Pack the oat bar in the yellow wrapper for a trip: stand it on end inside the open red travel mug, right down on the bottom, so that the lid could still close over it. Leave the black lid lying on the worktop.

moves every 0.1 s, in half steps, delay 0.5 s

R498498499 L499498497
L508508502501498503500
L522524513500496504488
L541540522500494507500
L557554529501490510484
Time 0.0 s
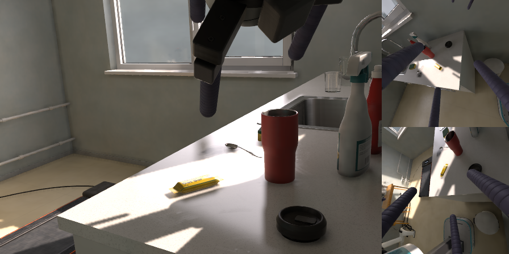C515 R514510358498560580600499504116e429443343 L424499407589545493477530408116e272476433

L564562533502488513500
L565564536502488513491
R498498496 L566564539502488513500
L564564538502486513490
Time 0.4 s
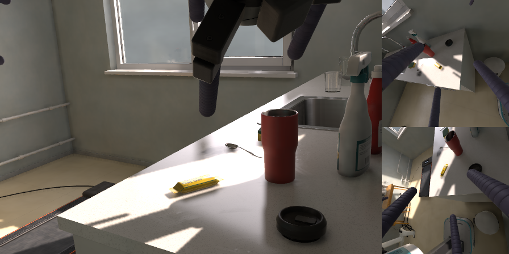C515 R514510359498560580600499504116e429443343 L428503409588548494478529407107e275474433

L565566536502486513500
L565564536503488511496
L564564538503488511500
L566564539502486513493
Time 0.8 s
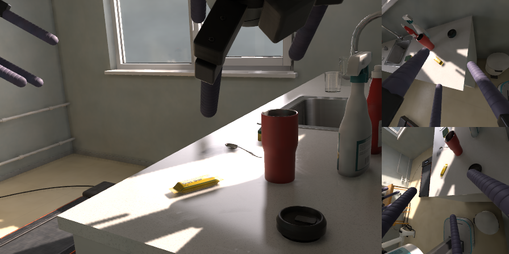C515 R515510359498560580600499504116e429443343 L443517417583556501483528406090e292467435

L566564539502488513500
L564564538502488513500
L564564538503488511500
L562564537503486511500
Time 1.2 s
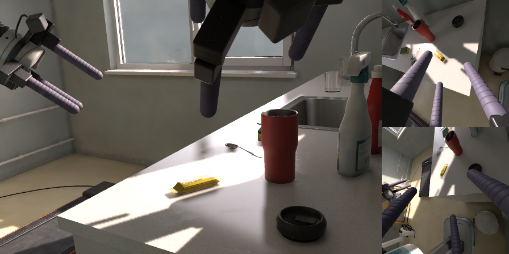C515 R515510358498560580600499504116e429443343 L458531425576564509488528405076e313465435

L562564537502486513500
L564562538502488513500
L562560537501488510500
L559558534501488510500
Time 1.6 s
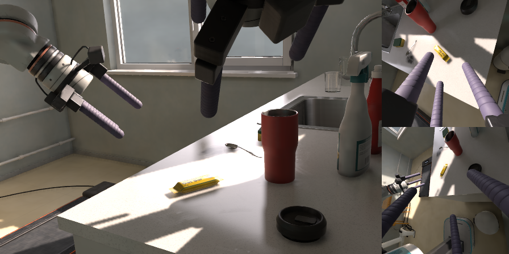C515 R515510358498560580600499503116e429443343 L473546434568571517494528404069e334469434

L548548528502490508500
L533534519501494505500
L516516512501496503500
hold
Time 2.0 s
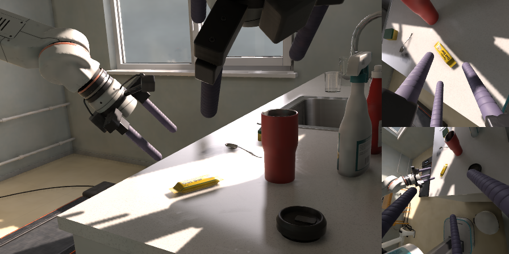C515 R515510358498560580600499504116e429443343 L487561442559577523500529404069e354478431

hold
hold
L498498499
hold
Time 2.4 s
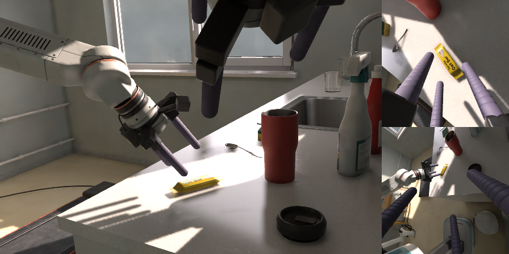C515 R515510358498560580600499504116e429443343 L497571448552581527504529404069e369490427

hold
L496496500
hold
hold
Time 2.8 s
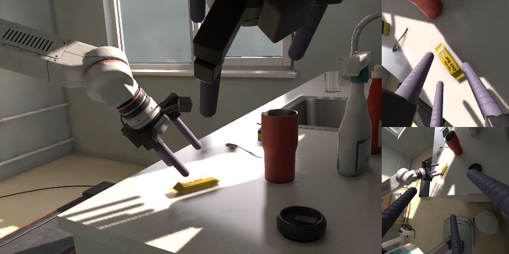C515 R514510358498560580600499504116e429443343 L498571448552581527505529404069e370491426

hold
L503514502500500500497
L509532505500500500491e521526492
L512540507e524532491
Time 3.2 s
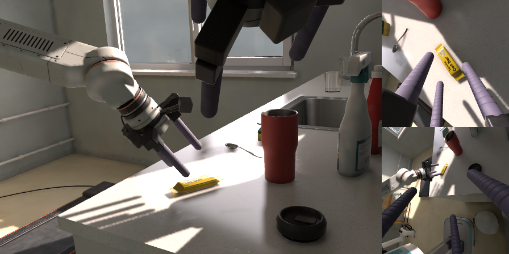C515 R515510358498560580600499504116e429443343 L498571448552581527505529404069e370491426

L512538507502500501491e523538493
L509534508
L508526507
L503514502
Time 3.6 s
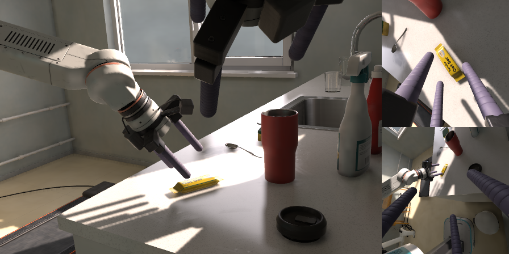C515 R514510358498560580600499504116e429443343 L499574448552581527505529404069e371492426

hold
hold
hold
L496498500501500498483
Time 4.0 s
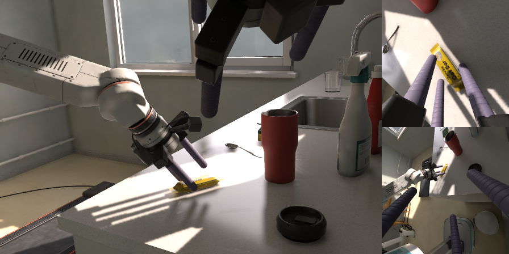C515 R515510358498560580600499504116e429443343 L502582450551581528504530405055e375498425

hold
hold
hold
hold
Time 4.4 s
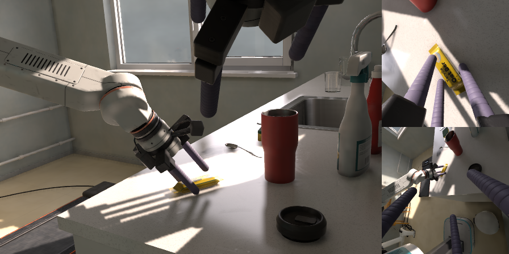C515 R515510358498560580600499504116e429443343 L502584450551581528504530405055e376500424

hold
L497496498498500499497
R496498502500500500495 L497492498
R495504520499496502500 L496474500
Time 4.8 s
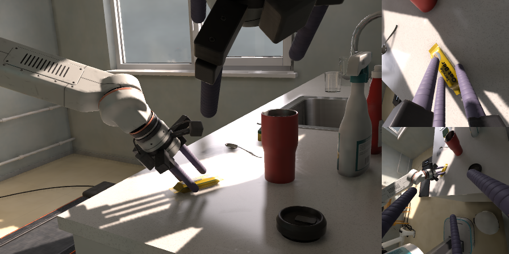C515 R515510358498560580600499504116e429443343 L502584451552581528505530405040e376500424

R492510542500492504474 L496452500501502498500
R490516564499488506500e513516521 L494434499500510493500
R489520582499484506485e516520528 L488430497497518485500
R487524592498484508500e519522527 L484442500496524479500
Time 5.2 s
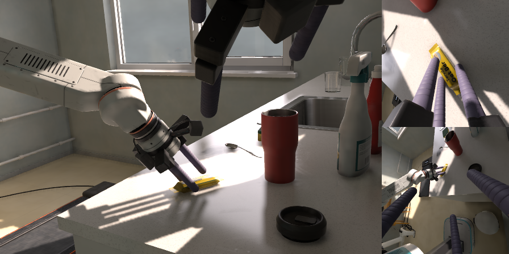C515 R515510358498560580600499504116e429443343 L502584450552581527505529405040e376500425

R487524592499484509479e523522525 L483460497497526477500
R488524591499484509500e528524523 L482466494497528477500
R491524585499484509475e528526523 L483466493497528477500
R492514553499490506500 L489478496497516485500
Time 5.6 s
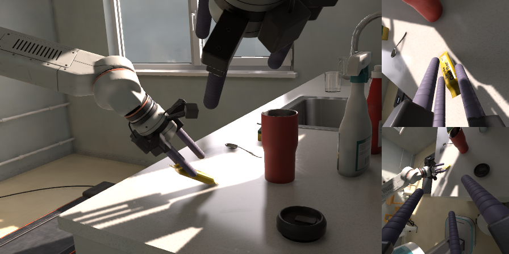C515 R514514369490560579599503511085e430444345 L502573450557579525501529404040e372496426

R495502516
L497496494
hold
hold
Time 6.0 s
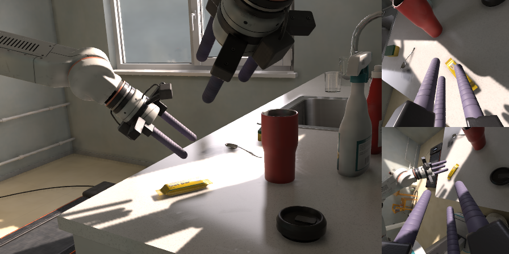C515 R512520390475560576597510524053e433449350 L498564450572568510487528405037e358495437

hold
L492506498501496505506
L486512492503492511528
L482518487503486515500
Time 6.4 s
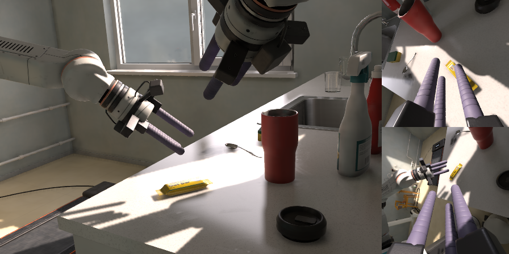C515 R511521394471560575596512527038e436451352 L498562449576565506484528405037e353497441

L477524489502482520530
L474526489503482523500
L476524490503482523500
L481518493503486518500
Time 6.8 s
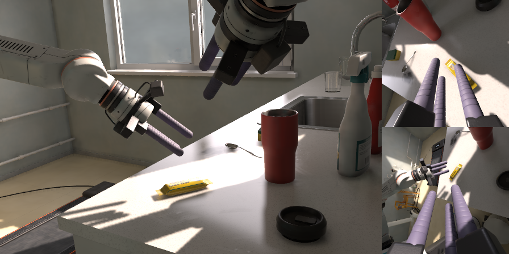C515 R511521395472560575596512527038e436451352 L497563449574567508485528405037e354497440

L486512496503492511500
L490504497501496505500
hold
hold
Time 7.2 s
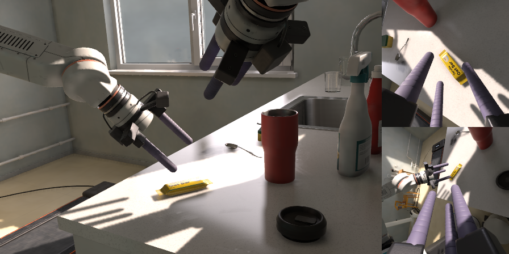C515 R511521394472560575596512526038e436451352 L493569447561577518493528404069e359490435

hold
L504514500500500500497
L511532504500500500491
L515540506
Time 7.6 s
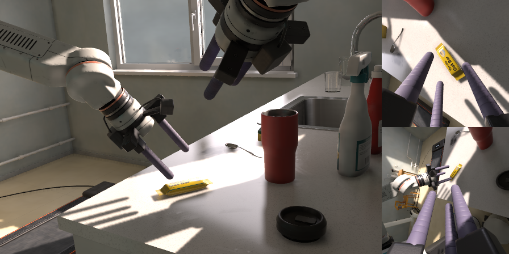C515 R511521395472560575596512526038e436451352 L491571446554581523496529404069e362487431

L513538505501500498494
L511532504
L508526502
L502514501
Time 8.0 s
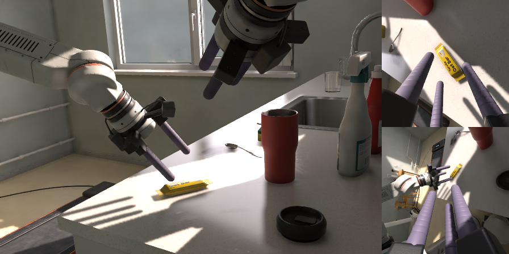C515 R511521394472560575596512526038e436451352 L491574446554581522496529404061e363488430

L498504499
L497498501
hold
L496498500500500500482
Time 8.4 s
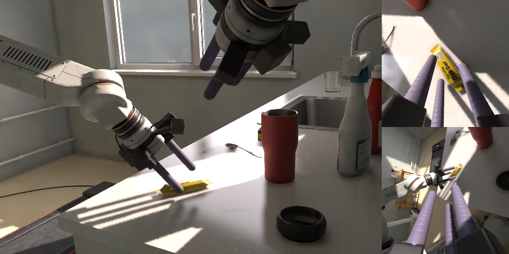C515 R511521395472560575596512526038e436451352 L495582448554581523496529405054e368495430

hold
hold
hold
hold
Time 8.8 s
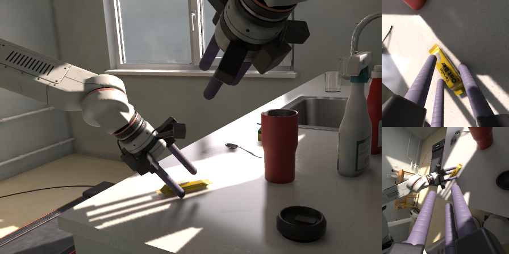C515 R511521395472560575596512526038e435451352 L496584448554581523496530405054e369496430

L498496499500500500495
hold
hold
hold
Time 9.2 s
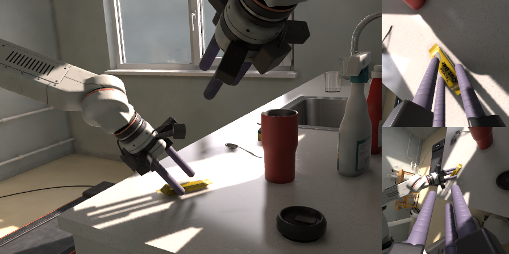C515 R511521395472560575596512526038e436451352 L495584448554581523496529405040e369497430

hold
hold
L494496499
hold
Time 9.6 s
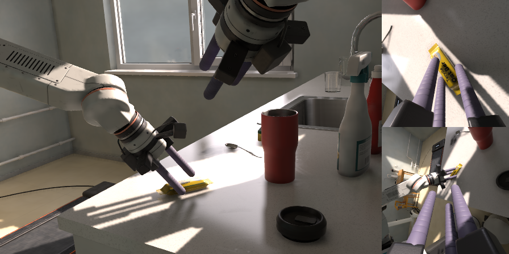C515 R511521395472560575596512526038e436451352 L496584448554581523496529404040e369497430

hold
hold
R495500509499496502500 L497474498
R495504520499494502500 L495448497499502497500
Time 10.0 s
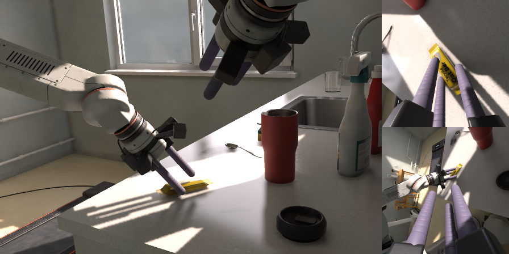C515 R511521395472560575596512526038e436451352 L496584448554581523496529404040e369497430

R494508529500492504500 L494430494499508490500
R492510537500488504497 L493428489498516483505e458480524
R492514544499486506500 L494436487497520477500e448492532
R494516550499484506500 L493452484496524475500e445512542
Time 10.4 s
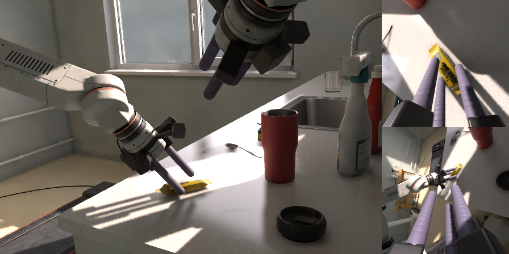C515 R511521395471560575596512527038e436451352 L495584448554581523496529404040e368496430

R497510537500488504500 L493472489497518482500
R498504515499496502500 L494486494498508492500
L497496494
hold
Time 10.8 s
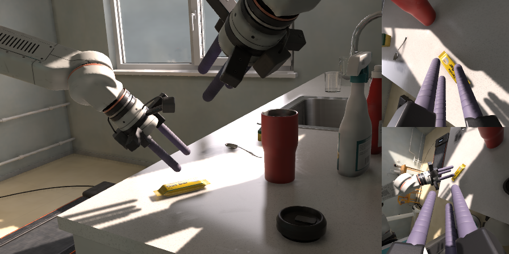C515 R510523402463559572593516534038e439453352 L495569446563576518491530405036e362490433

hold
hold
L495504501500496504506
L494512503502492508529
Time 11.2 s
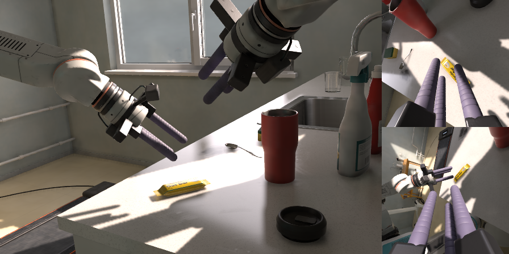C515 R510526409457559568589519540035e445456353 L494564445572569509484529406036e353491439

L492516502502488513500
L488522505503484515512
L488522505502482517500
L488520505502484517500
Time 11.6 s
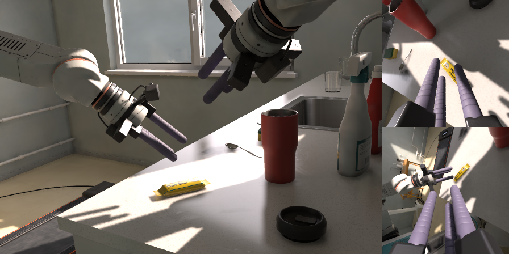C515 R510526408457559568590519540035e445456354 L494564444572569510485529406036e353491439

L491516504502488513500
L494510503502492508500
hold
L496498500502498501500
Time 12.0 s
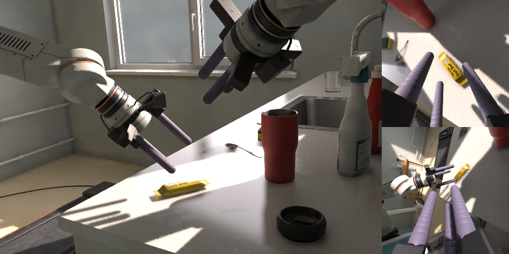C515 R510526408457559568590519540035e445456354 L492569445563576517491529405069e358489435

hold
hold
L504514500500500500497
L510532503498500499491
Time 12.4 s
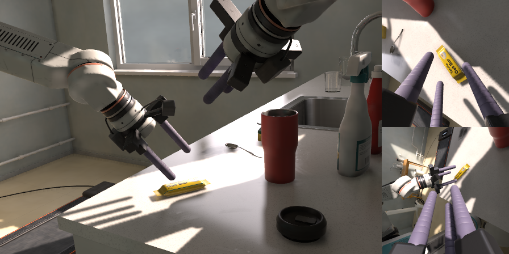C515 R510526408457559568590519540035e445456354 L491572446554581523496529404069e363488431

L514540504
L513538505500500500485
L511532504
L508524502
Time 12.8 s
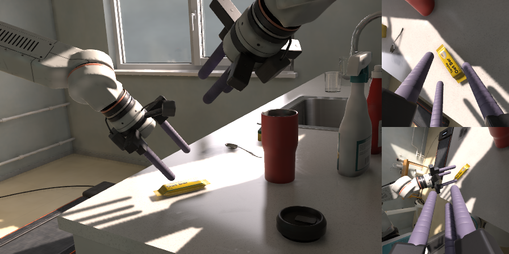C515 R510526408457559568590519540035e445456354 L491572446554581523497530405069e363487430

L502514501
L497506501
hold
hold
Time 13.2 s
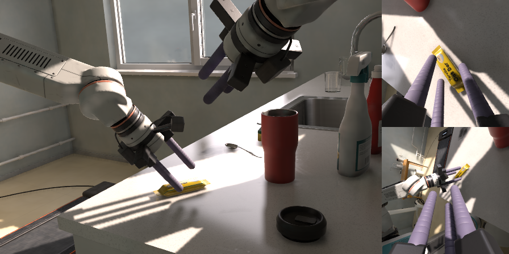C515 R510526408457559568590519540035e445456354 L495582448554581523497529404054e367494430

L497500498500500500482
hold
hold
hold
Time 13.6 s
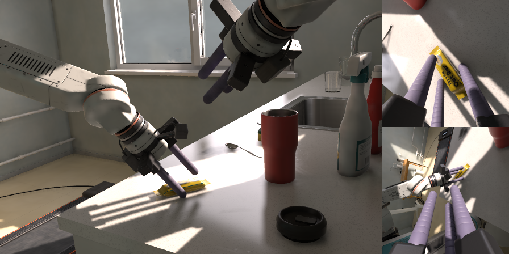C515 R510526408457559568590519540035e445456354 L496584448554581523497529404054e369497430

hold
hold
L497484501500500500495
L497472501
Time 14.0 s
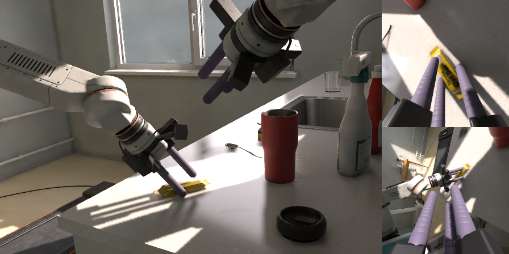C515 R510526408457559568590519540035e445456354 L496585448554581523497529404040e369497430

L497464498
L497464498
L497468498
L497474498
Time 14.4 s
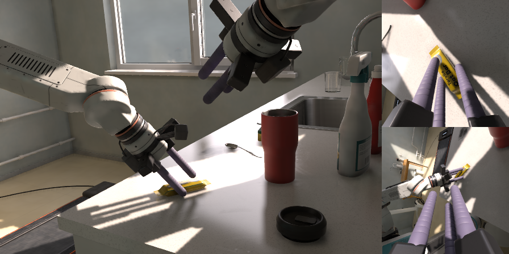C515 R510526408457559568590519540035e445456354 L496585448554581523497529404040e369497430

L497484498
hold
hold
R497500505500498500500 L497488498500504493500
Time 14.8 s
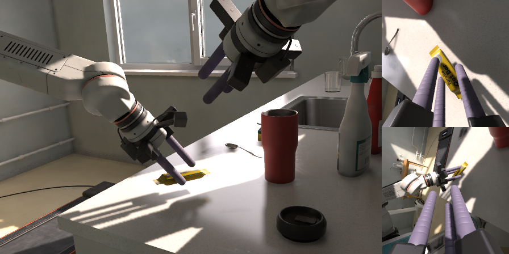C515 R510526408457559568590519540035e445456354 L496578448554581523497529404040e368494430

R496502511499496502500 L495478492498510487500
R494504518499494502500 L494468490498516483500
R495504520499494502500 L495464485498520480500e461504531
R496506523500492504500 L495460485497522477500
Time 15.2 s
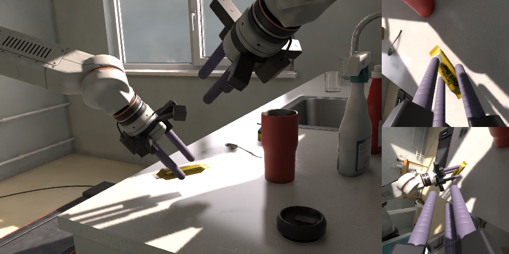C515 R510526408457559568590519540035e445456354 L496575448554581523497529404040e367493429

R495508527500490504500 L494458483496522475500
R497510533498490503500 L494458483496522475500
R495510536500490504500 L491456483496522475500
R494510534500490504500e532534512 L491456483496522475500
